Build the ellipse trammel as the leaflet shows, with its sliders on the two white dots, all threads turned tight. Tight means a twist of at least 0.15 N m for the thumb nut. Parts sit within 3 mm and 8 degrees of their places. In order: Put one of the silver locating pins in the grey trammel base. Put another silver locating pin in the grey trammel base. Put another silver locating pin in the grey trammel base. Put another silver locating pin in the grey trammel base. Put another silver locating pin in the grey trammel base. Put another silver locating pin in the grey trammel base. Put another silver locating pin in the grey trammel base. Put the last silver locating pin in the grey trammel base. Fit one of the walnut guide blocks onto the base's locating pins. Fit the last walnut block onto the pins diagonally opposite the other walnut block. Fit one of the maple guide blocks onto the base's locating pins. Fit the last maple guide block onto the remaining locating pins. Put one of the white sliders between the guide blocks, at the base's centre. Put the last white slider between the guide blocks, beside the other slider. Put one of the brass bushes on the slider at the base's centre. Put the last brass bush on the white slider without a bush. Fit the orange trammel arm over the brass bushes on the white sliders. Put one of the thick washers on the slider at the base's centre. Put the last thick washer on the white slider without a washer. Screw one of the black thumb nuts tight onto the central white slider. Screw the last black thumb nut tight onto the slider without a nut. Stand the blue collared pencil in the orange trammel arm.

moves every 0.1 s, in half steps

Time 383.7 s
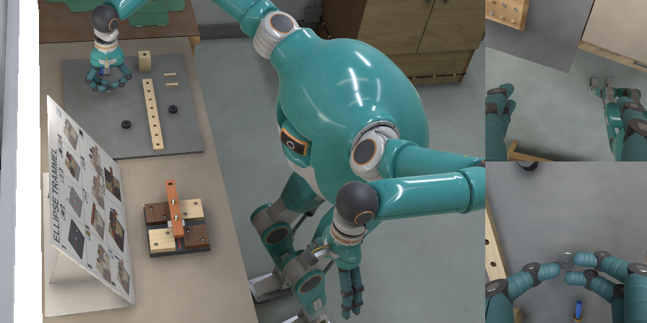C547 R436820615499600500402499480009t500485629i512516631m488505630e487747670 L569773435501600500454500589126t500575645i512426647m488426647e639724460

R540470423501500498500
R543478413e477484462
R544482409
R547482406
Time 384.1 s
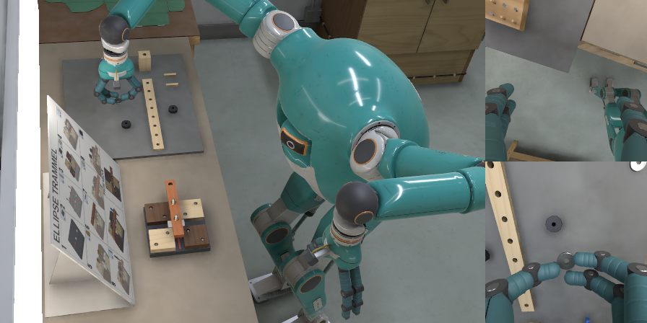C547 R445814596500600500402500480009t500485629i512516631m488505630e482744662 L569773435501600500454500589126t500575645i512426647m488426647e639724460

R548486407
R547484408
R545484407e475486434
R545484407e477484428
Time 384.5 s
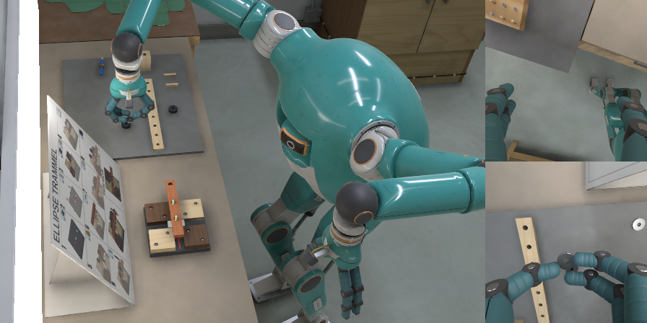C547 R456811575500600500402500480009t500485629i512516631m488505630e476742649 L569773435501600500454500589126t500575645i512426647m488426647e639724460

R547484408e480488425
R547484408e484488420
R545484407e489484417
R545484407
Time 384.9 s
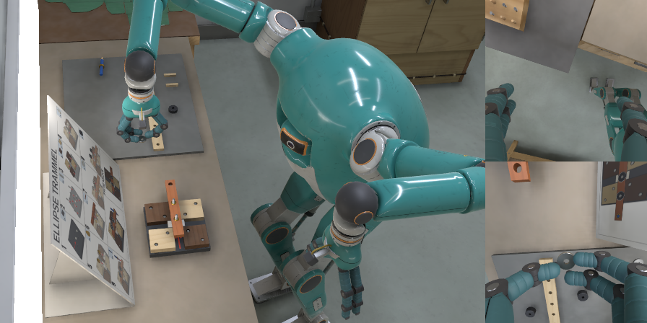C547 R466807554500600500402500480009t500485629i512516631m488505630e472739631 L569773435501600500454500589126t500575645i512426647m488426647e639724460

R545484407
R545486407
R547484406
R547484408e517488409
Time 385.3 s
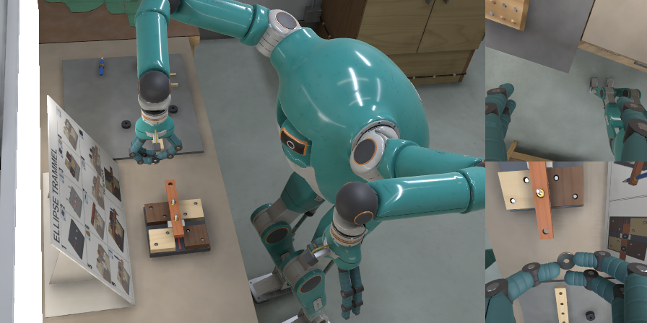C547 R476804533500600500402500480009t500485629i512516631m488505630e472738611 L569773435501600500454500589126t500575645i512426647m488426647e639724460

R547484408
R545486407
R544490412
R542500417t500503499i500495498m500499500
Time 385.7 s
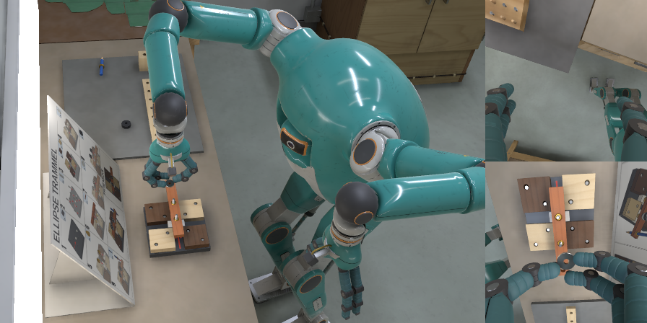C547 R486801513500600500402500480009t500485629i512516631m488505630e478737590 L569773435501600500454500589126t500575645i512426647m488426647e639724460

R533516434e529510435
R522530453e520516452
R511534475e508516475
R504530493
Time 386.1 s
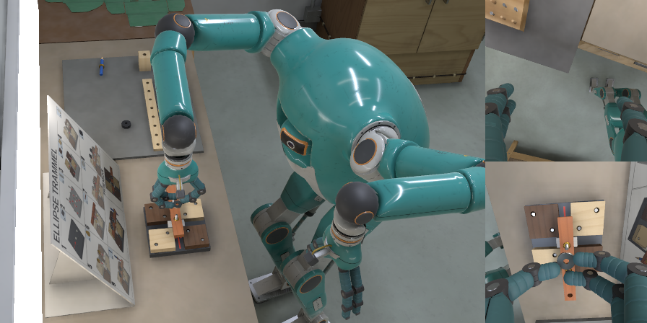C547 R490807504500600500402500480008t500485630i512516631m488504630e483740579 L569772435500600500454500589126t500575645i512426647m488426647e639724460

R500518500
hold
hold
hold
hold
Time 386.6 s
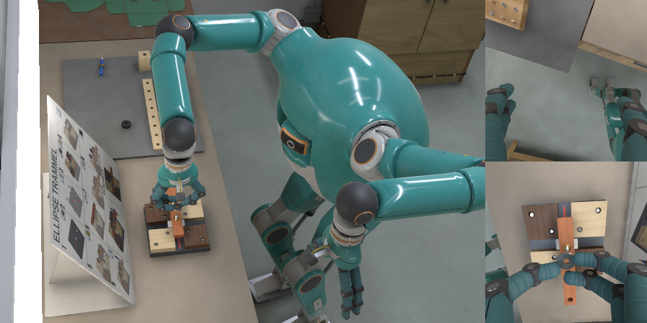C547 R490809505500600500402500480008t500485630i512516631m488504630e483741579 L569773435501600500454500589126t500575645i512426647m488426647e639723460

R499514502
R499526502
R499532502
R500528500
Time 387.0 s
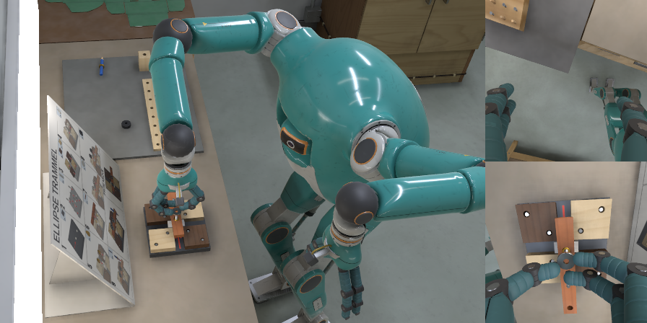C547 R490814505500600500402500480008t500485630i512516631m488504630e482744579 L569773435501600500454500589126t500575645i512426647m488426647e639723460

R500516500
hold
hold
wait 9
R502504501
